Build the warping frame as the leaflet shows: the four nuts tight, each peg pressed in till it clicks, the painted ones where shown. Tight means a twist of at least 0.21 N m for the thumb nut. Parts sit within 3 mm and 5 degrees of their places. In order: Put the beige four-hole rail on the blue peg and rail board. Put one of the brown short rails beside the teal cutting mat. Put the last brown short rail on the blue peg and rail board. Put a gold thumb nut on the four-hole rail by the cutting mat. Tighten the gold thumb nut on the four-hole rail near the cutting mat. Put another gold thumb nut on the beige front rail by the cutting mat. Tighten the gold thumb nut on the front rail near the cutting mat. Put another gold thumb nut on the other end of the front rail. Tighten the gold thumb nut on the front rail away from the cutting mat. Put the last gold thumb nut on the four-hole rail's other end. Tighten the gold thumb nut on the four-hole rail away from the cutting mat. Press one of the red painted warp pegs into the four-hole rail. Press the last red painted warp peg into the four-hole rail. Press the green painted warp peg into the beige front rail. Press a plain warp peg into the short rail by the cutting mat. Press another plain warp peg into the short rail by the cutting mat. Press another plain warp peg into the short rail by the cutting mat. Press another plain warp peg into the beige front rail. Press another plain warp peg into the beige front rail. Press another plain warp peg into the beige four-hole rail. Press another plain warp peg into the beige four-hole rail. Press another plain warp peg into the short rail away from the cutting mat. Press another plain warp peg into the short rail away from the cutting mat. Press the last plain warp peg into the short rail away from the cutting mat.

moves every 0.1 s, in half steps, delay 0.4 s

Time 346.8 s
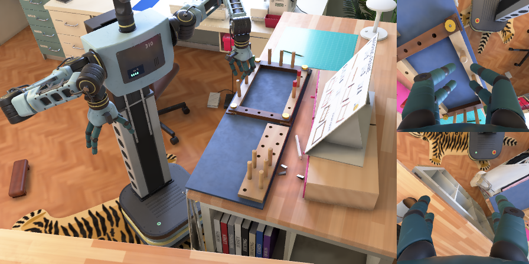C543 R409708472500600500578500562112t519434631i519566631m481566631r481434631e341685487 L521745599501600500432500573024t518520631i519480631m481480631r481520631e506689673

hold
hold
hold
L499504501
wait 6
L494514500499500501500
L490524498
L489536499
L492538500
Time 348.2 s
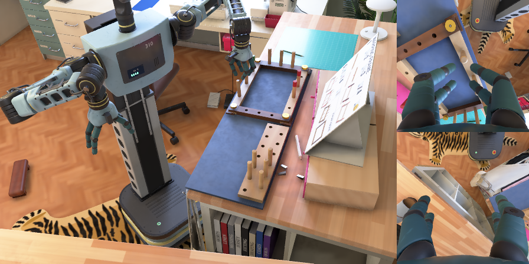C543 R410708472500600500578500562112t519434631i519566631m481566631r481434631e341685487 L521745599500600500432500573024t518520631i519480631m481480631r481520631e506689673

L494536500
L497530500
L497520500
L499512501
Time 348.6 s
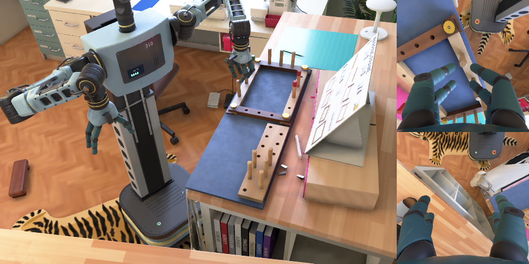C543 R410708472500600500578500562112t519434631i519566631m481566631r481434631e341685487 L520749598500600500432500573024t518520631i519480631m481480631r481520631e506689673

hold
hold
hold
Lt500495500i500505500m500505500r500495500
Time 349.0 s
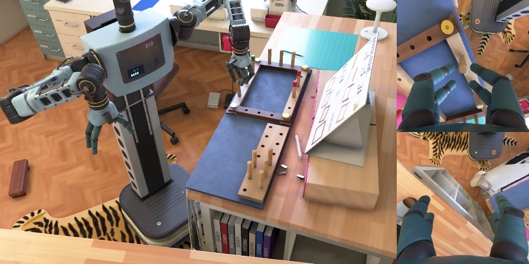C543 R410708472500600500578500562112t519434631i519566631m481566631r481434631e341685487 L519753598500600500432500573024t518520631i519480631m481480631r481520631e507689673

hold
Lt500495500i500505500m500505500r500495500
Lt500495500i500505500m500505500r500495500
Lt500495500i500505500m500505500r500495500
Lt500494497i500510496m500510496r500491496
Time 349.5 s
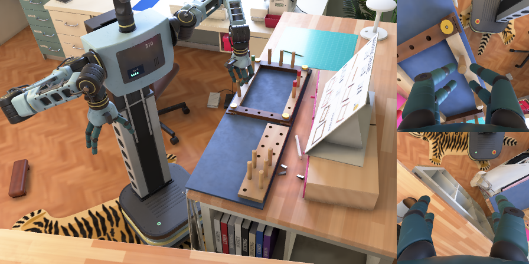C543 R410708472500600500578500562112t519434631i519566631m481566631r481434631e341685487 L519754598500600500432500573020t518518631i519482631m481482631r481518631e507689673

Lt500483491i500527485m500525486r500476487
Lt500476485i500538474m500533476r500467477
Lt500478488i500534478m500525483r500475483
L503500503t500476486i500537475m500527481r500473481e499506501
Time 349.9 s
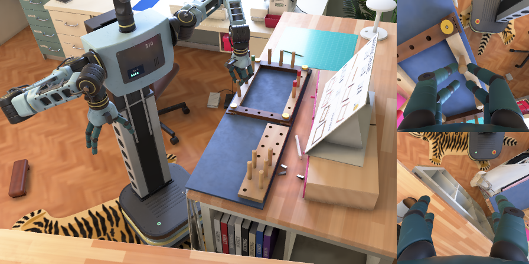C543 R410708472500600500578500562112t519434631i519566631m481566631r481434631e341685487 L519754598500600500432500573013t518514632i519485632m481488631r481512631e507689673

L504502504t500474485i500539472m500529478r500471478e499510501
L506504503i500540471m500530478r500470478e500506500
L504504504
L503504503m500529478
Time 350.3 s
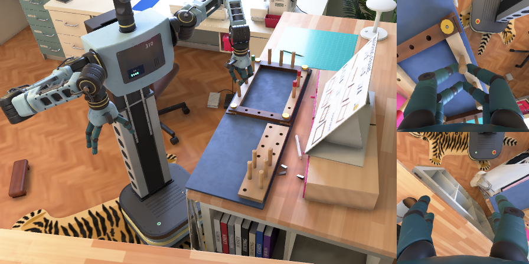C543 R410708472500600500578500562112t519434631i519566631m481566631r481434631e341685487 L520754598500600500432500573009t518512630i519487631m481495627r481505627e507689673

Li500539472
hold
hold
Lt500487494i500522489m500516491r500484491
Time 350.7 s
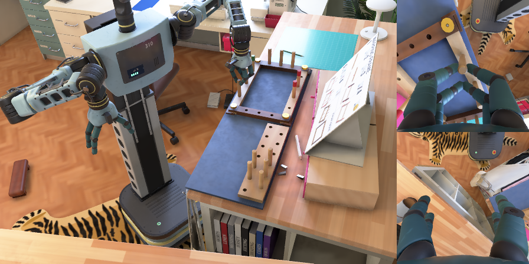C543 R409708472500600500578500562112t519434631i519566631m481566631r481434631e340685487 L520754598500600500432500573009t518512630i519487631m481496627r481505627e506689673

L499500501t500501500i500501500m500501500r500501500
Lt500502500i500498500m500498500r500502500
L499496501t500504500i500496500m500496500r500504500
L499488501t500508500i500492499m500489501r500509501
L499480501t500503500i500498499m500494501r500505501
L499472501t500502501i500498500m500492502r500507502
L500470503t500500501m500494502r500506502
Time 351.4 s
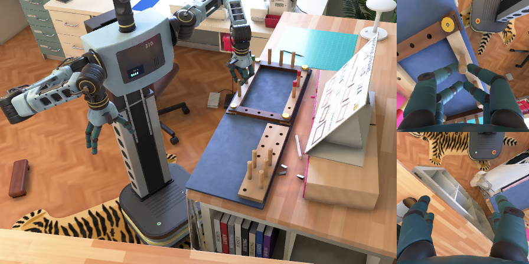C543 R410708472500600500578500562112t519434631i519566631m481566631r481434631e340685487 L521754598500600500432500573014t518514630i519484631m481494628r481508628e506689673

L500478503m500494502
Lt500501500r500504501
hold
Lt500495500i500505500m500504500r500497501
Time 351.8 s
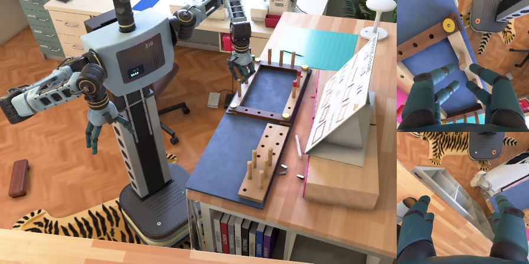C543 R410708472500600500578500562112t519434631i519566631m481566631r481434631e340685487 L521750598500600500432500573022t518519631i519480631m481485630r481515629e506689673

Lt500495500
Lt500495500i500505500m500505500r500496500
Lt500499500i500501500m500501500r500499500
Lt500492497i500513495m500513495r500487495
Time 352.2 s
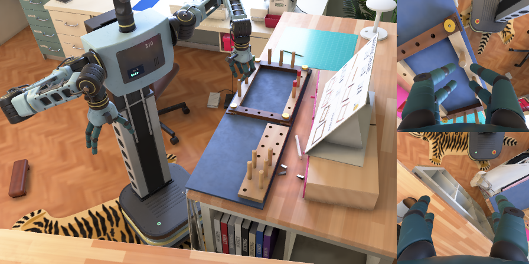C543 R410708472500600500578500562112t519434631i519566631m481566631r481434631e340685487 L521748599500600500432500573024t518520631i519480631m481481631r481519631e506689674

Lt500498500i500503500m500502500r500497500
Lt500491496i500513494m500513494r500486494
Lt500502502i500497502m500497502r500503502
Lt500495498i500508497m500509497r500491497
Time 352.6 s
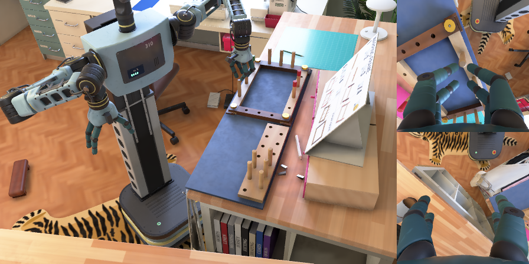C543 R410708472500600500578500562112t519434631i519566631m481566631r481434631e340685487 L521748599500600500432500573013t518514631i519485631m481485631r481516631e506689674

L499506501t500500502i500498503m500498503r500501503
L499512501t500498501i500500502m500500502r500499502
L499518501t500498502i500500503m500501502r500499502
L499522501t500496500i500502501m500503500r500496500
L497526503t500497498i500502499m500505498r500495498
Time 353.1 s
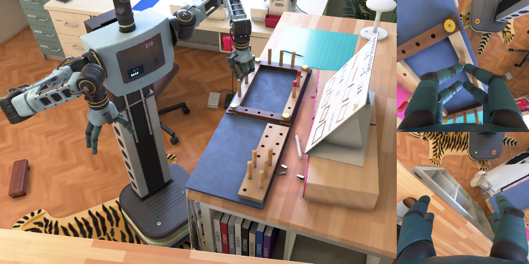C543 R410708472500600500578500562112t519434631i519566631m481566631r481434631e340685487 L521748599500600500432500573000t518509630i519493629m481493629r481508629e506689674

L500530503t500485491i500520488m500522487r500477486
L500524503t500474483i500533475m500535473r500464472
Lt500471479i500537467m500540464r500460463
Li500536469m500539465r500461464
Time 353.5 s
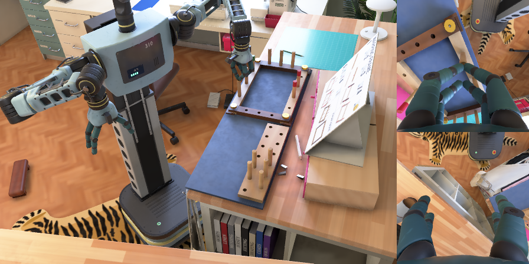C543 R409708472500600500578500562112t519434631i519566631m481566631r481434631e340685487 L521749598500600499432500573000t518508632i519494630m481493631r481507631e506689673

L501518501t501473481r500461465
hold
Lt500504502i500497504m500501501r500500501
hold
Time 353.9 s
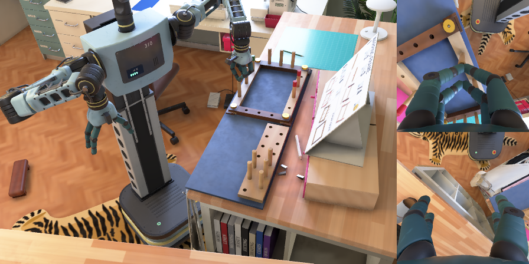C543 R409708472500600500578500562112t519434631i519566631m481566631r481434631e341685487 L520750599500600499432500573000t518506629i519497627m481495630r481504630e506689673

Li500498504
Lt500501501
Lt500491496i500505498m500514493r500485493
L500516503t500479488i500520486m500531479r500469479
L500506503t501469480i500532472m500541463r500458463
L500494503t501470481i500533472m500541463r500459462
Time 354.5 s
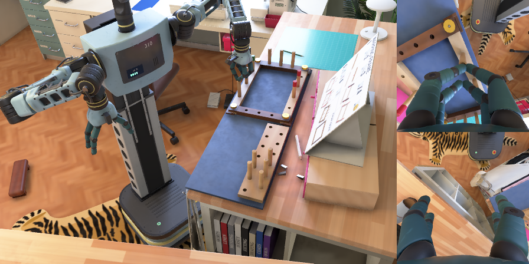C543 R409708472500600500578500562112t519434631i519566631m481566631r481434631e341685487 L521750598500600499432501573000t518511631i519499627m481493632r481507632e506689673

L500480503t500477487i500525482m500533475r500467474
L499468501t500491496i500506497m500513492r500487492
L497454503500500500500t500501501i500491504m500496500r500504500
L497444503t500502501i500490504m500494500r500506500
L497434503t500502501
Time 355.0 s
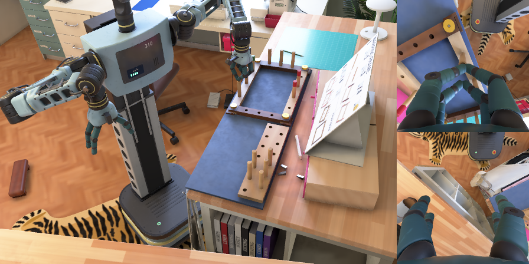C543 R409708472500600500578500562112t519434631i519566631m481566631r481434631e341685487 L521750598499600499432500573000t519508629i519500627m481495631r481505631e506689673

L499432501
L499440501
L499454501
L499472501
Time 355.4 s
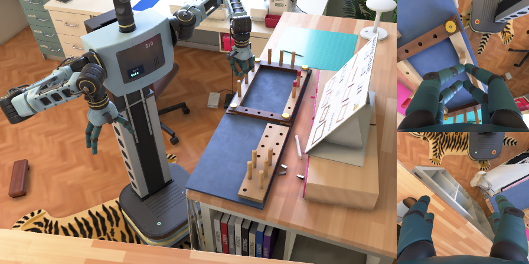C543 R409708472500600500578500562112t519434631i519566631m481566631r481434631e340685487 L521743599500600500432500573000t518510630i519494629m481492631r481508631e505689674

hold
hold
hold
hold
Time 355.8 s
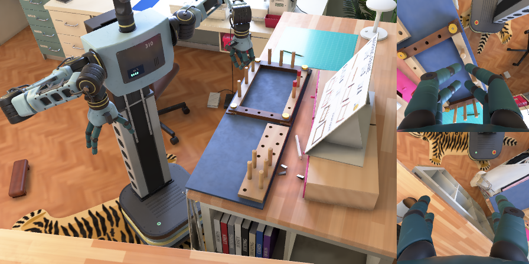C543 R410708472500600500578500562112t519434631i519566631m481566631r481434631e341685487 L521733599500600499432500573005t518511631i519489631m481489631r481511631e506689673

B500500499
B501498490
L497502503 B502494475
B503490458
B504487445
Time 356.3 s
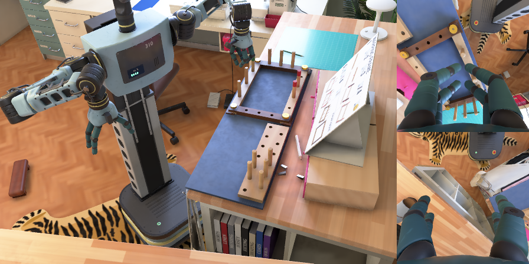C543 R410708472500600500578500562112t519434631i519566631m481566631r481434631e341685487 L521731599499600500432500573005t518511631i519489631m481489631r481511631e506690673

B504486438
B504485438
B504486442
B503489453
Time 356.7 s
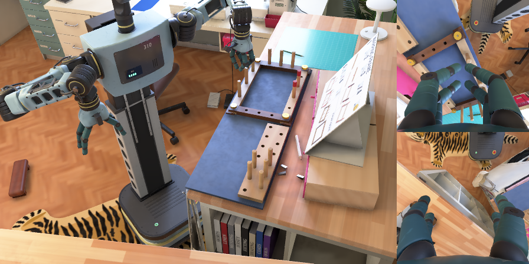C543 R400708471499600500583500556112t519434631i519566631m481566631r481434631e331685489 L520731589499600499437500578005t518511631i519489631m481489631r481511631e510690664

B502493468
B501497485
hold
hold
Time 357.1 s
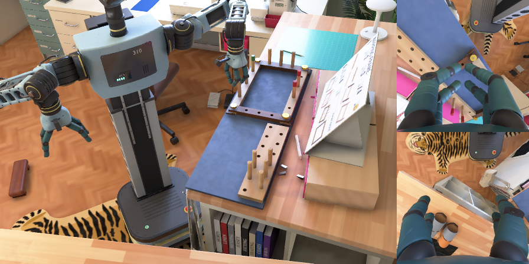C543 R372707469500600500592500540112t519434631i519566631m481566631r481434631e309685500 L512731563499600500453500588005t518511631i519489631m481489631r481511631e517690638

hold
hold
hold
hold
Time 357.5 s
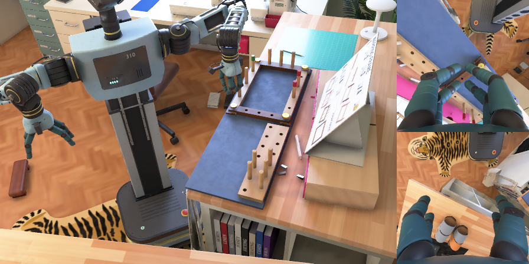C543 R363708469500600500594500535112t519434631i519566631m481566631r481434631e302685504 L508731554500600500458500591005t518511631i519489631m481489631r481511631e518690630

hold
hold
hold
hold
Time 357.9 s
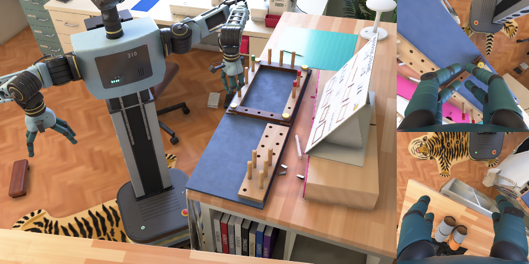C543 R364708469500600500594500535112t519434631i519566631m481566631r481434631e302685504 L508731555499600500458500591005t518511631i519489631m481489631r481511631e518690630

hold
L503540497500498500500t500501500i500499500m500499500r500501500
L510576491500496500500t500503500i500497500m500497500r500503500
L522608477500494500500
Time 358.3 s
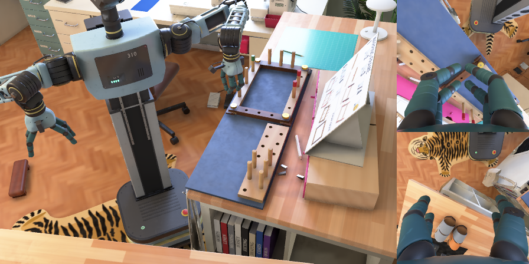C543 R364708469500600500594500535112t519434631i519566631m481566631r481434631e302685504 L508731555499600500458500591005t518511631i519489631m481489631r481511631e518690630

L533614459499492499500t500503500i500496500m500497500r500503500
L546598431499490499500
L555572406499488499500t500503500i500497500m500497500r500503500
L560536388499488499500t500502500
